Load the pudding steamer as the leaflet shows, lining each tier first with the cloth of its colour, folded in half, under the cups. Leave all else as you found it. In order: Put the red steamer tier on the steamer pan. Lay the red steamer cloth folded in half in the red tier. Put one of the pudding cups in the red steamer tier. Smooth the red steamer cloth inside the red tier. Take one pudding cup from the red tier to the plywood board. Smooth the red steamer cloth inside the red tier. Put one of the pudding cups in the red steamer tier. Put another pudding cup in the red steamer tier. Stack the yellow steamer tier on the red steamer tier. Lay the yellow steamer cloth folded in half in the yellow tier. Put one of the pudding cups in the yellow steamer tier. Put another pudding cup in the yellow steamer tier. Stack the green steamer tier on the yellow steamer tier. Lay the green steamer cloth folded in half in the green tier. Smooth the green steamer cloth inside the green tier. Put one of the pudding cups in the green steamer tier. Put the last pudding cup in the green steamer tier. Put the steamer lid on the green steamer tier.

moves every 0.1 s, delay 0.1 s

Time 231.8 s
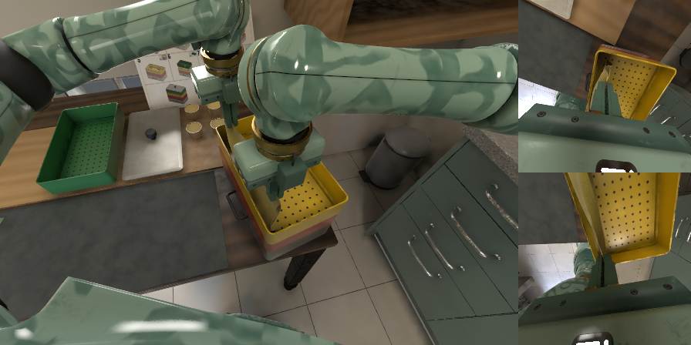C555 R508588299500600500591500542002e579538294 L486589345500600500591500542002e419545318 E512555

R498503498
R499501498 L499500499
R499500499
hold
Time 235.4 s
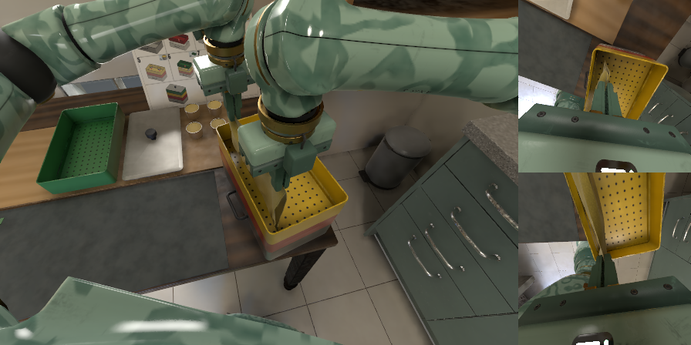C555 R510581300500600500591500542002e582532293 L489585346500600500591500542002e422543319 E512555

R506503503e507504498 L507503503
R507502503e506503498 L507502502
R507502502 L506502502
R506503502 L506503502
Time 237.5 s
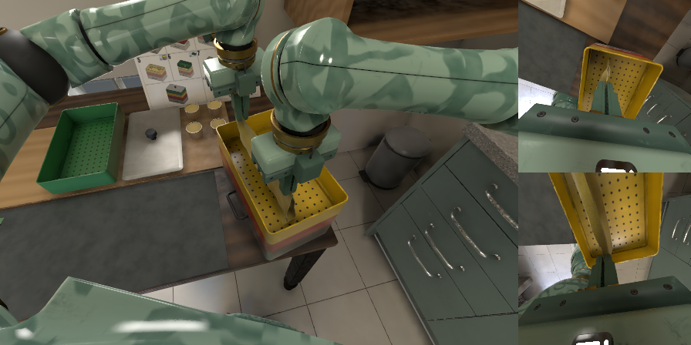C555 R513587302500600500591500542002e585538293 L492587347500600500591499542002e425544320 E512555

R492499496 L492497496
R492499496 L493497496
R492499496 L493498496
R492500496 L493498496
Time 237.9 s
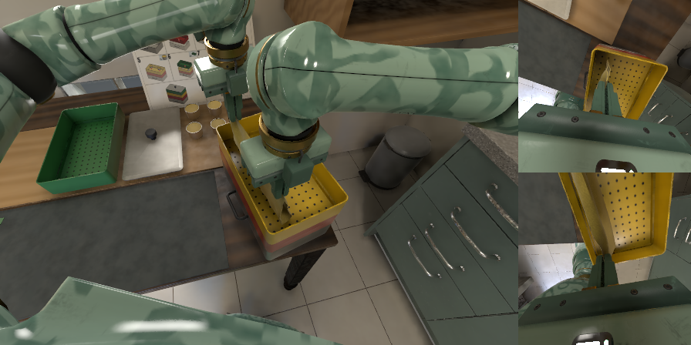C555 R510587300500600500591500542002e582538294 L488586346500600501591499542002e422543319 E512555

R493500496 L493498496
R494499496 L493498497
R495499497 L495499497
R496500498 L497499498
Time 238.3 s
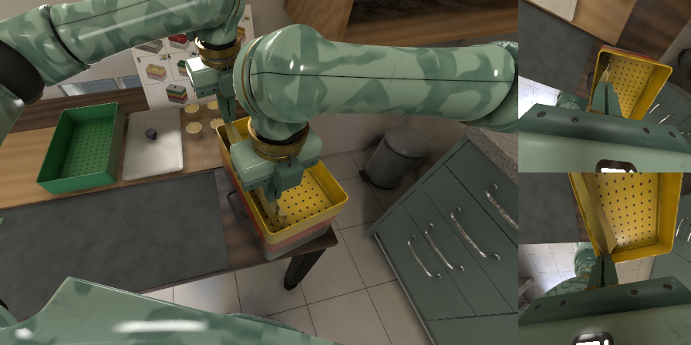C555 R507587299500600500591500542002e579537294 L486585344500600500591499542002e418542318 E512555

hold
hold
hold
hold
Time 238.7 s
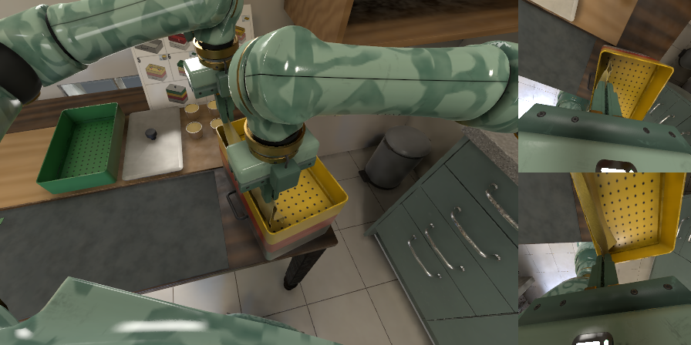C555 R506587298500600500591500542002e578537295 L485585344500600500591500542002e418542318 E512555

hold
hold
hold
hold
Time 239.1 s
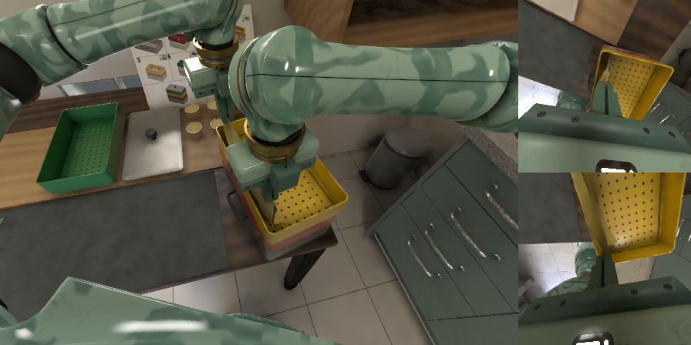C555 R506587298500600500591500542002e578537295 L485585344500600500591500542002e418542318 E512555

hold
hold
hold
hold
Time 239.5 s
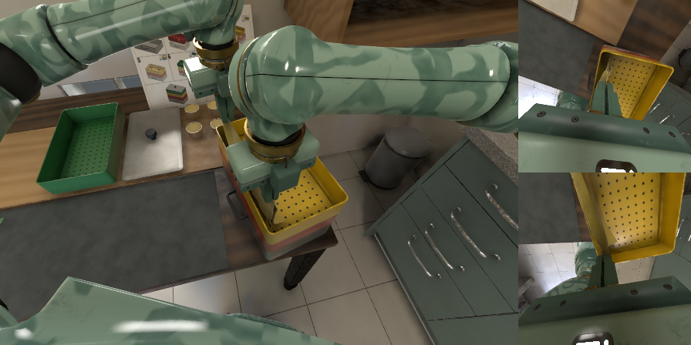C555 R506587298500600500591500542002e578537295 L485585344500600500591500542002e418542318 E512555

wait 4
R500497499e500502500 L499499499
R499494499 L499498499
R499491499 L499497499
R499489499 L498497498
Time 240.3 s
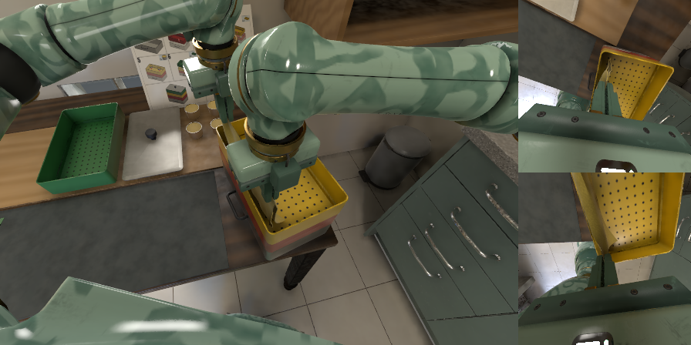C555 R506586298500600500591500542002e577537295 L485585344500600500591499542002e417542318 E512555

R498489498 L498497498
R497489498 L498497498
R497490499 L497497498
R497492498 L497498498
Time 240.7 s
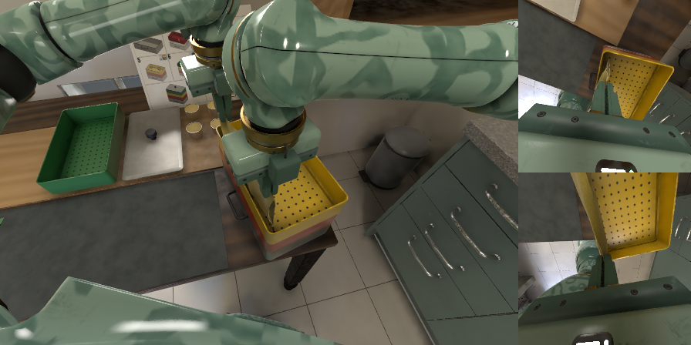C555 R505582298500600500591500542002e577533295 L484584343500600500591499542002e416541317 E512555

R498494498 L497498499
R498495498 L498499499
R499498499 L499500499
R500501500 L500502499
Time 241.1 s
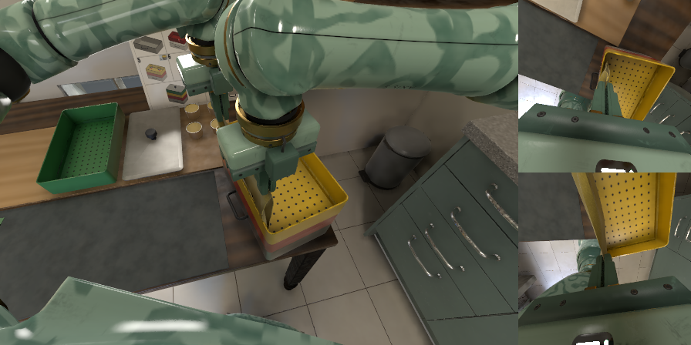C555 R504579297500600500591500542002e576530295 L483583343500600500591499542002e415540317 E512555

R501504500 L501503500
R502504500 L502504500e503506501
R503503501 L503503501e504506501
R504503501 L504502502
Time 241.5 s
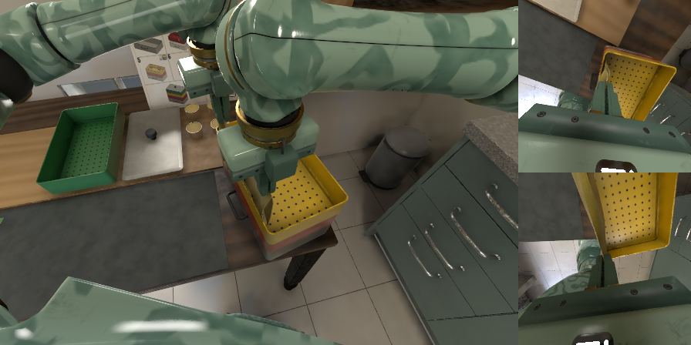C555 R504580298500600500591500542002e576531295 L483585343500600500591500542002e416542317 E512555

R505503501 L505502502
R505503502 L505502501
R505503502 L505502502
R505502502 L504502502
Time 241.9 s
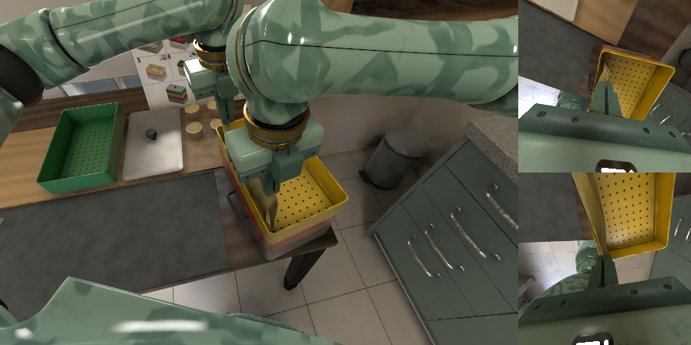C555 R506582299500600500591500542002e578533294 L485586344500600500591500542002e418543318 E512555

R505502501 L505501501
R505502501 L505501501
R504503501e502507500 L504501501
R503504501 L503501501
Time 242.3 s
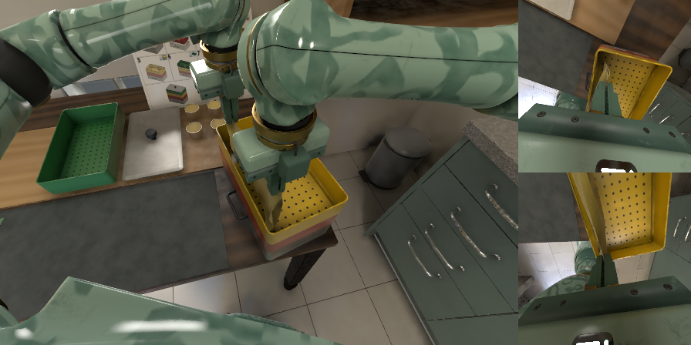C555 R508583299500600500591500542002e580534294 L487587345500600500591500542002e420543318 E512555

R501504501 L501501501
R500504500
R499505499 L499500499
R499505499
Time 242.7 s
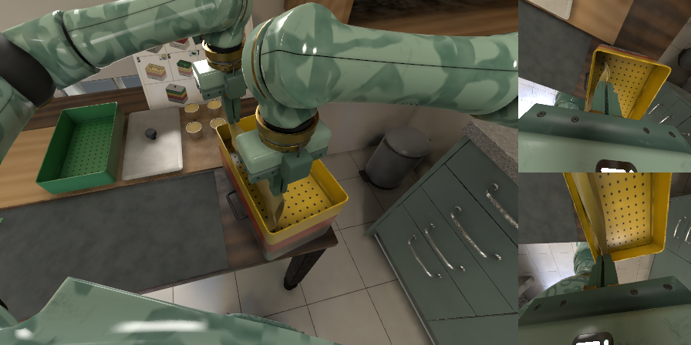C555 R509584300500600500591500542002e581536294 L488587345500600500591500542002e421544319 E512555

R499503499
R500502499
hold
hold
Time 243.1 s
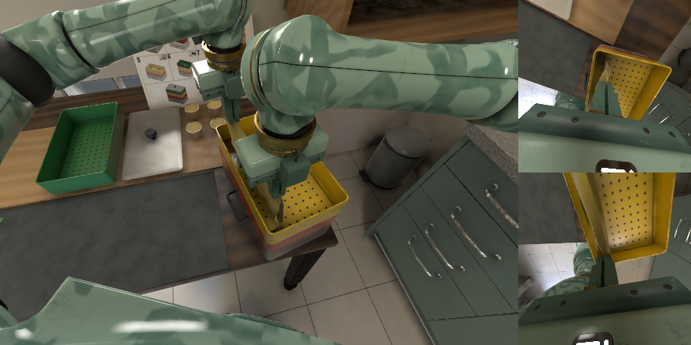C555 R509586300500600500591500542002e580537294 L488587345500600500591500542002e421544318 E512555

hold
hold
hold
hold
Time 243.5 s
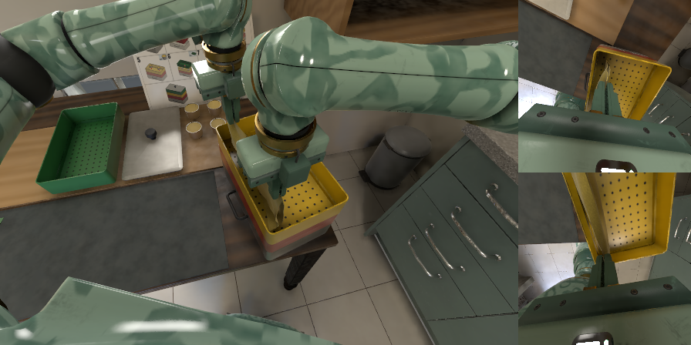C555 R509586300500600500591500542002e580537294 L488587345500600500591500542002e421544318 E512555

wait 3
R499500499 L499500499
R497501498 L498500498
R496503497
R496503498 L498500499
R499503499 L500501500499500501500
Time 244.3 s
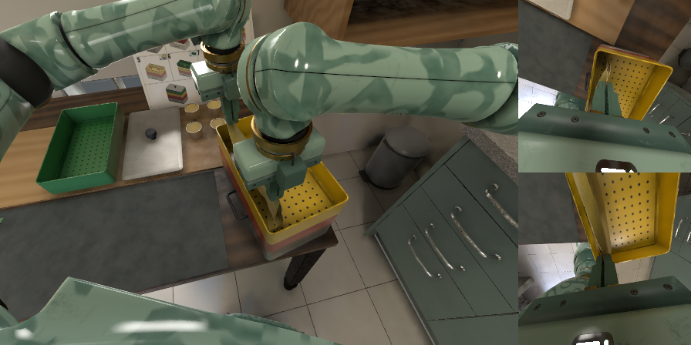C555 R508587299500600500591500542002e580538294 L487587345500600500591499542002e420544318 E512555

R503503500500500501500 L502502501
R505503501 L504502501500500501500
R505504502499499501500 L505503501500500501500
R505504502499499501500 L505503501500500501500
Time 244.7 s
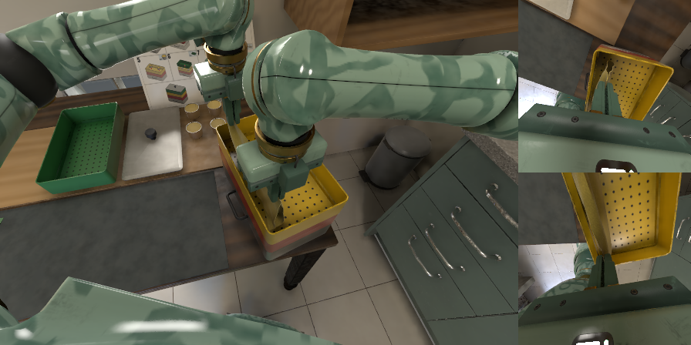C555 R509589300499600500591501542002e581539294 L488588345499600499591501542002e421544319 E512555

R505503502500500501500 L504503502500500501500
R505503502500500501500 L504502502500500501500
R505503502499500501500 L504503501499500501500
R505503502499500502500 L505503501499500501500
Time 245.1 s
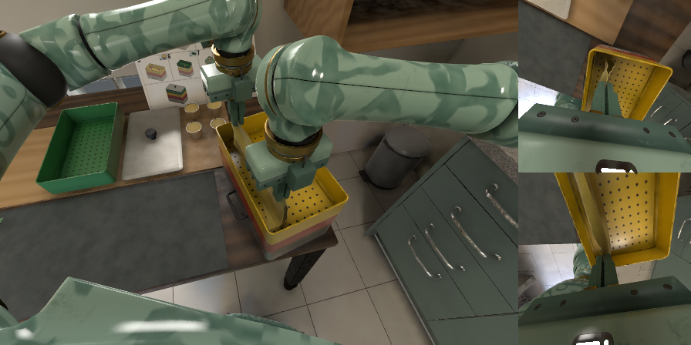C555 R511591301497600499591503542002e583542293 L490590346497600499591503542002e424544319 E512555

R506503502 L505503502500500502500
R506503502500500501500 L505502502500500502500
R505503501500500501500 L505502502
R505503501499500502500 L505502502500500501500
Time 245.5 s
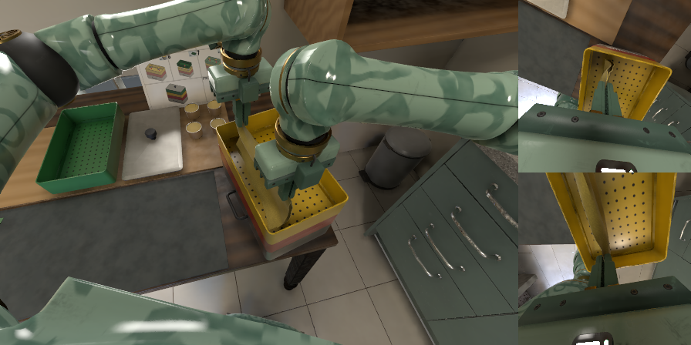C555 R513592302495600498591505542002e586544292 L492591347495600498591506542002e428544320 E512555

R505502502 L505503502499500502500
R505502502499500501500 L505502502
R504502502500500501500 L504502501500500501500
R503501501500500501500 L503501501
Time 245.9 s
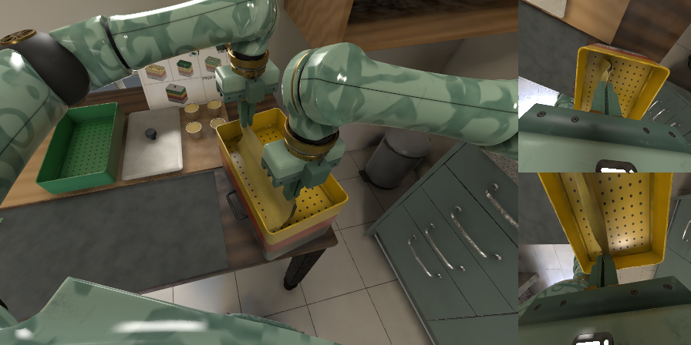C555 R516593303493600496590508542002e589546290 L495593348493600497590508542002e431545321 E512555

R502501500e502506498 L502501501
hold
hold
L500499499
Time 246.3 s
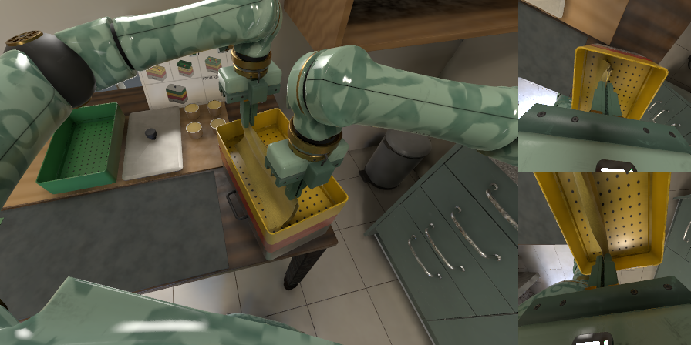C555 R517594303492600497590508542002e590549290 L495593349493600497590508542002e433545321 E512555

hold
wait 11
R502501500500500501500 L502501500499500501500
R504503501 L504503501
R506505503499500501500 L506505503500500501500
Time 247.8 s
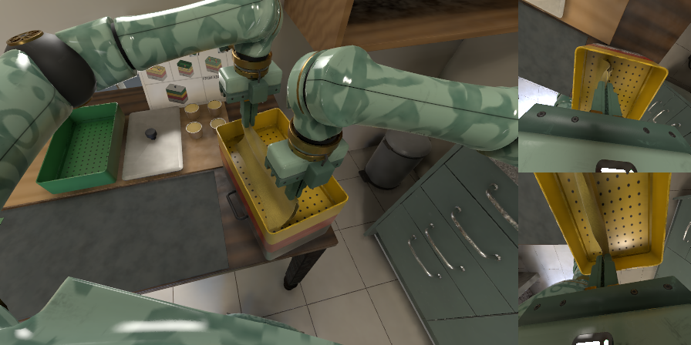C555 R517594303492600497590509542002e591549289 L496593349492600496590509542002e434545321 E512555

R507506503499500501500 L507507503500500501500
R508506503 L508508503500500501500
R508506503500500502500 L509507504500500502500
R508507503 L509507504
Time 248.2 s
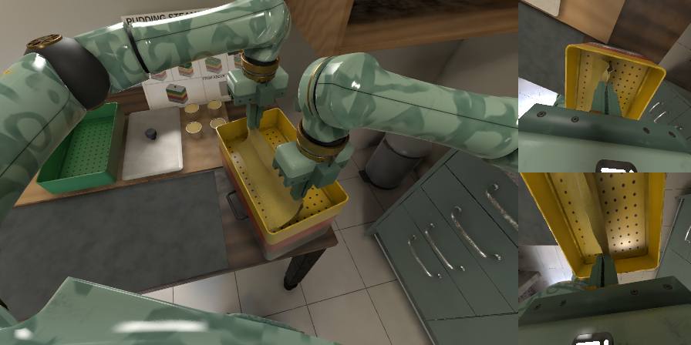C555 R520597305491599495590510542002e594552288 L499597350490599495590511542002e438546321 E512555

R508508503499500501500 L508507503500500501500
R507508503 L507508503
R507508503500500501500 L507508503
R507508502 L508508503500500501500
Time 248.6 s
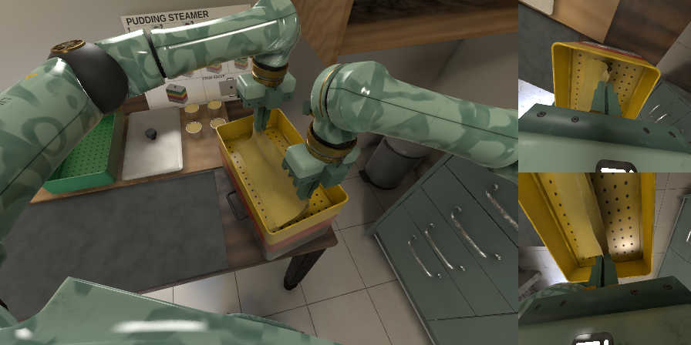C555 R523600306489599494590513542002e597555285 L502600352488599495590513542002e444548321 E512555

R507508502 L508508503
R507508503 L507509503
R506508503500500501500 L507509503500500500500e511509497
R506508503 L507509503
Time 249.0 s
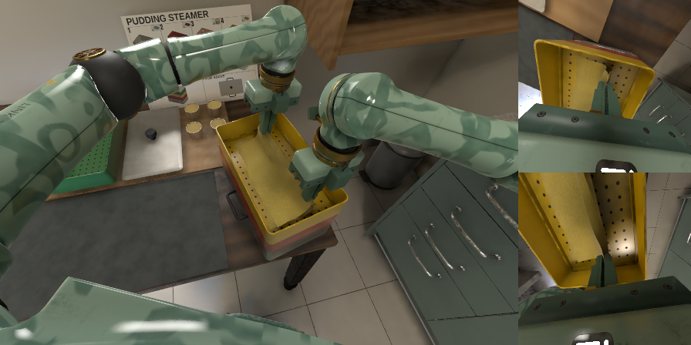C555 R526604308488599495590513542002e599558283 L506604353487599494590514542002e449550320 E512555

R506509502 L507509502
R506509502 L506509502
R505509502 L506509502
R505509501e501509496 L505509502
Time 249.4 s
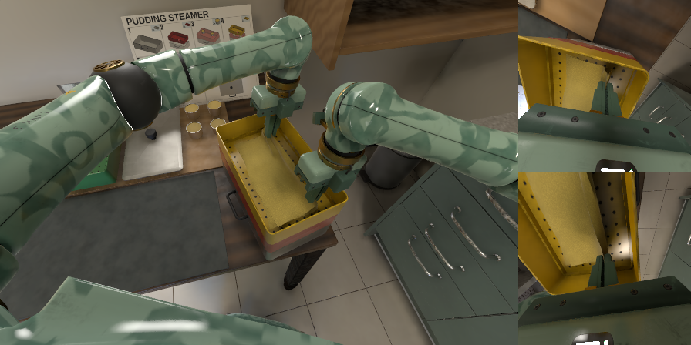C555 R529608309487599495590514542002e601561281 L509609355487599494590514542002e454554319 E512555

R504508501e500509496 L504508502
R503506501 L502506501
R501503501 L501504501
L501502500
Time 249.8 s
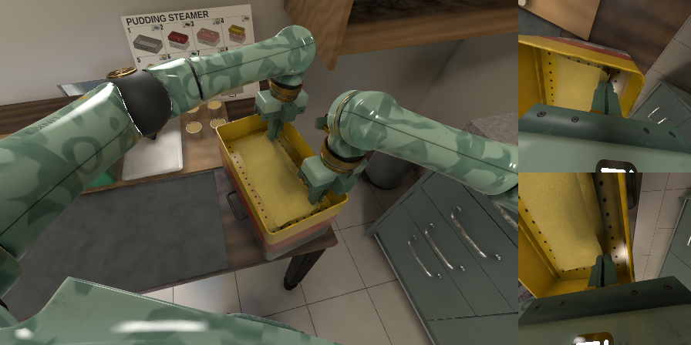C555 R531612310487599495590514541002e601565279 L510612356487599494590514542002e457555318 E512555

R500501499
hold
hold
R501500500500500499510 L500501500500500499510
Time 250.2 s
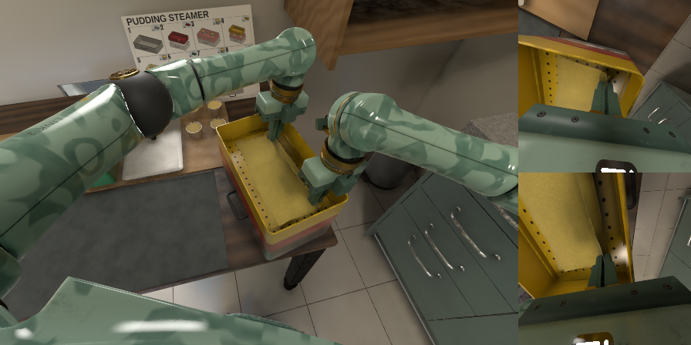C555 R531613310487599495590514541002e601565279 L511613356487599495590514542002e458556318 E512555

R501500501500500499512 L501501500500500499512
R501499501 L502500500500500499500
R502499500501500499500 L502499500501500499500
R502498500502500497500 L502498500502500497500
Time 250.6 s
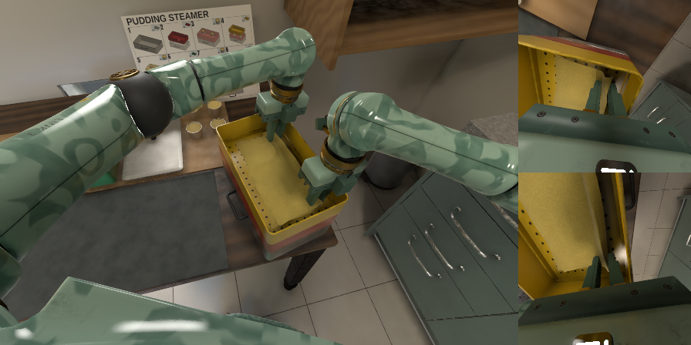C555 R532613310488599494590513541014e601565279 L511613356488599494590513542014e458556318 E512555

R503496501502500495500 L502496501502500495500
R503495501502500494500 L502494501502500494500
R502495501502500495500 L502494501502500495500
R502494501502499496500 L502494500502500496500
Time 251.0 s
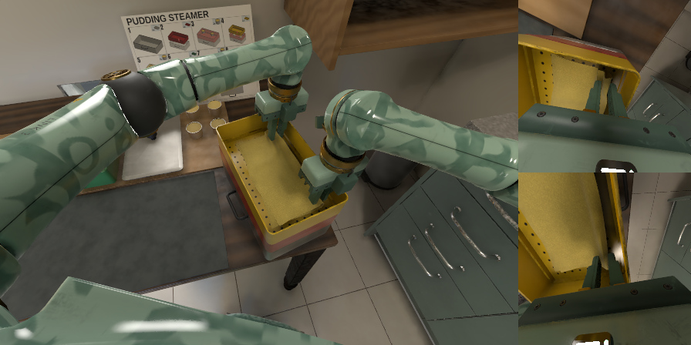C555 R533611311494600497591506542014e601562281 L512612357495600497591506542014e454556318 E512555

R501493500 L501493500
R500492499501500499500 L500492500501500499500
R500493499 L500492499501500499500
R500493499500500499500 L499492499500500499500
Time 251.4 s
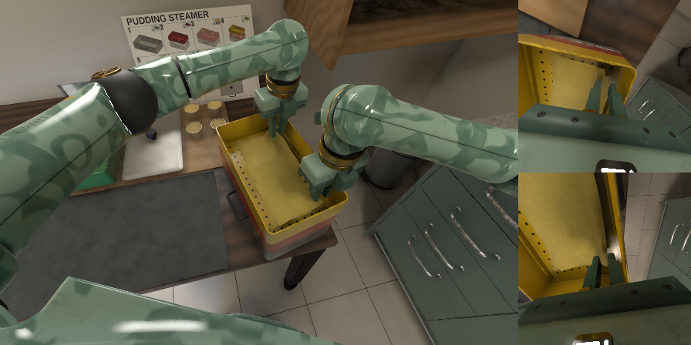C555 R533609311498600500591502542014e600559282 L513609357498600500591502542014e451556319 E512555

R499492500500500499500 L498492499
R499492500500500499500 L499492499
R499492499 L499492499500500499500
R499489499 L498489498
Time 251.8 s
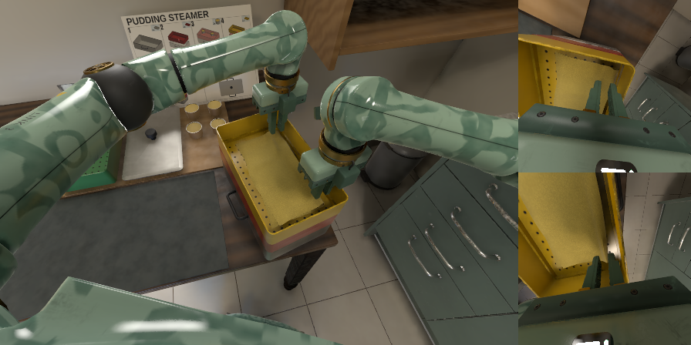C555 R533605311500600500591500542014e600556283 L512605357499600500591501542014e450554320 E512555

R499486499 L496486498
R498480498 L493480497
R498475499e499484504 L491475496
R498475499 L492475495
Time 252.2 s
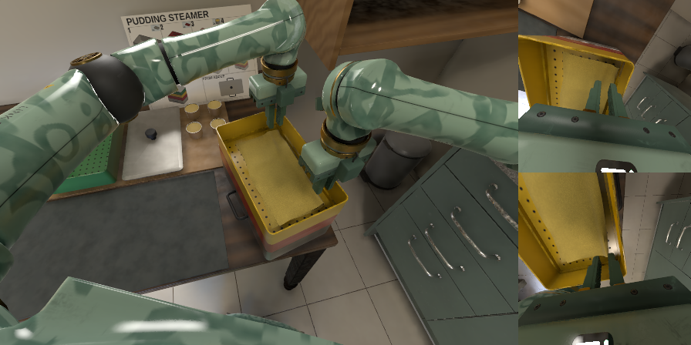C555 R533599311500600500591500542014e600550284 L511599356500600500591500542014e447551320 E512555

R498479499 L493479496
R498483499 L495483497
R499488499 L496488498
R499494499 L498494498
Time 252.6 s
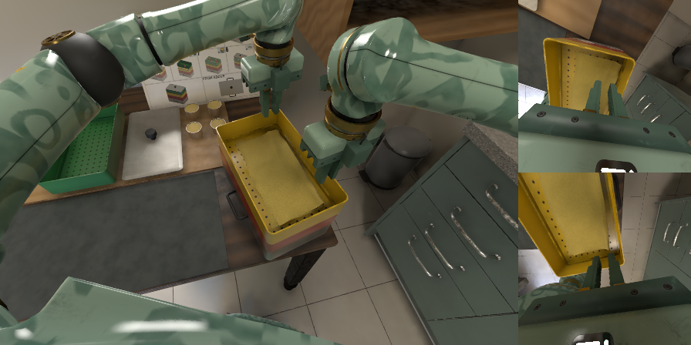C555 R532590310500600500591500542014e599543286 L508589354501600500591499542014e443545321 E512555

hold
R500499500
hold
B500501499
B502509489
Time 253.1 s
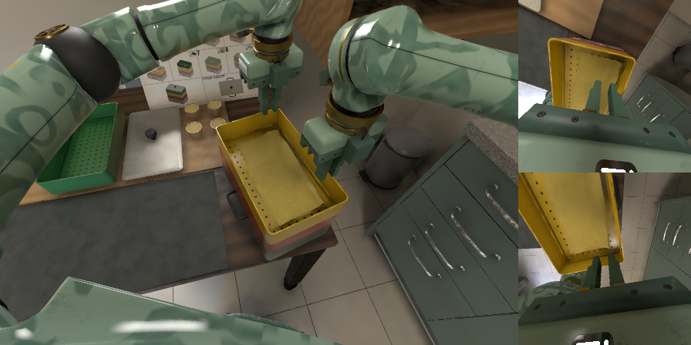C555 R532588310500600500591500542014e599542286 L507588354500600500591500542014e442543321 E512555

B505522472
B508533459
L497500501 B509537455
B508532460
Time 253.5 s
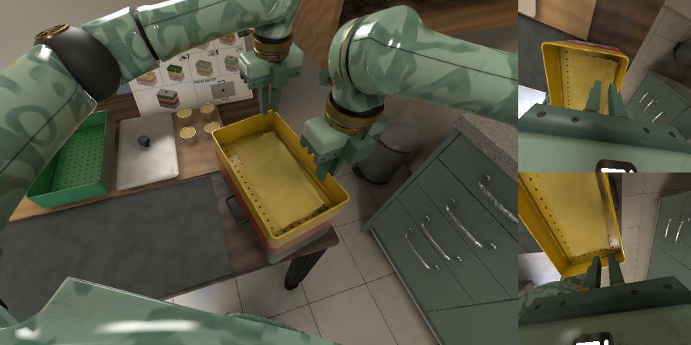C555 R532588310500600500591501542014e599542286 L507588354500600500591500542014e442544322 E512555

B504519475
hold
hold
hold
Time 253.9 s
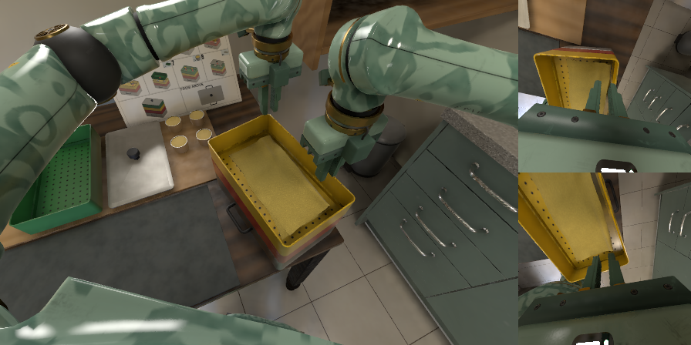C555 R532588310500600500591500542014e599542286 L507588354500600500591500542014e443543321 E512555

hold
R506499498 L489500503501500500504
R516497496501499501506 L479500506502501501512
R524496494502499501500 L467501509502501501500
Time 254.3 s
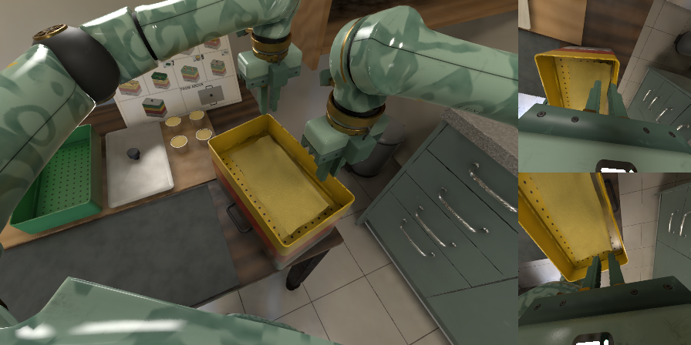C555 R533588310500600500591500542014e600542285 L505588355500600500591500542016e441543321 E512555

R529496493502499501509 L457502512503501501508
R531496492502499501500 L453503514503501501500
R532496492502498501504e528504475 L453503514503501502508
R533496492502498501500e526505474 L453502513503502502500
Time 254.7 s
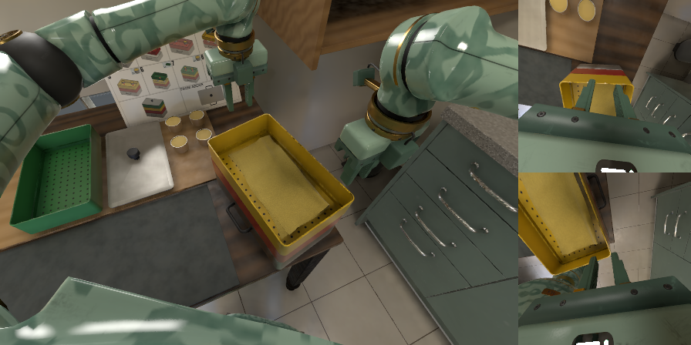C555 R545586307498600503590501544025e612542277 L488589360499600505592499540034e427545320 E512555

R533496492502499500504e523503474 L453502513503502502508
R532495492502499500500 L453502514503501502500
R532495492502499501505 L454502514504501502508e474507488
R533495492502498501500 L454503514504501502500e475508488
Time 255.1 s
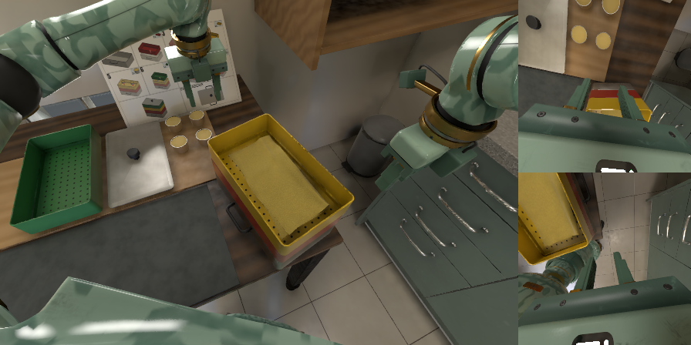C555 R560584304496600507589500546033e623544265 L467590366497599510592500538050e413547316 E512555

R533496493502498501503 L456505513503501502506e478507488
R531497493502499501500 L461511511503501501500
R529497493502499500503 L469518509503501501500
R527497493502498500500 L479530507
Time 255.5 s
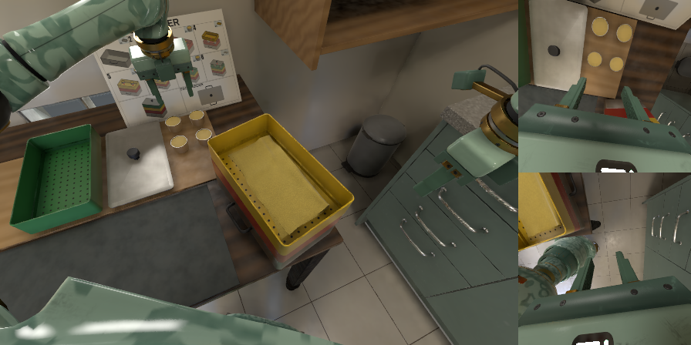C555 R574583301494599510588500548041e631544250 L448593372495599515593499536064e403550310 E512555

R526498494501497501503 L487539505
R526499495501498501500 L492544503
R525499494502498501500 L494545502
R522499494502498501500 L496542501
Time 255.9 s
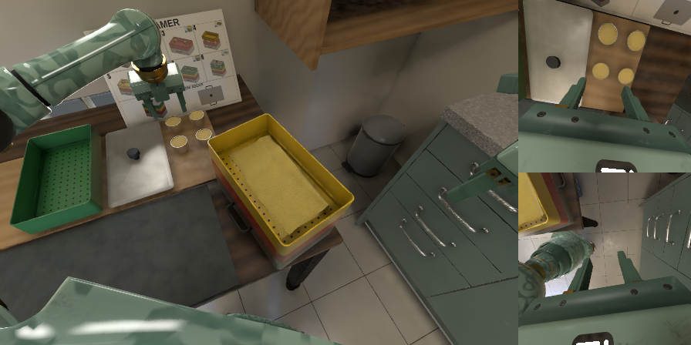C555 R586582298492599512586500551047e636544238 L440610375494599516593500536064e401558307 E512555

R519499495501498501503 L497537501
R515499497 L498529501
R511500497501499500500 L499521501
L499511500
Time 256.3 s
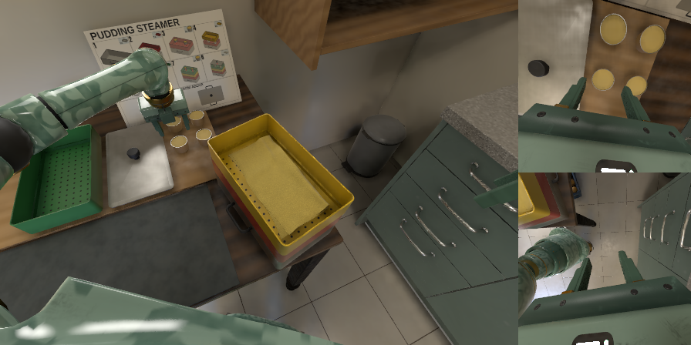C555 R594582296490599514584500554050e637543229 L439626376494599516593500536064e403565306 E512555

R501499499
hold
hold
hold
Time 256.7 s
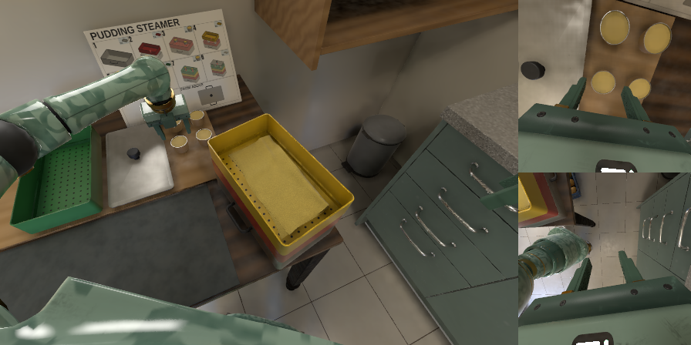C555 R596582296491598515584500554050e638542227 L438629376494598516593500536064e403566305 E512555

hold
L500503500
L500507500
L500511500
L499513500
L499514500
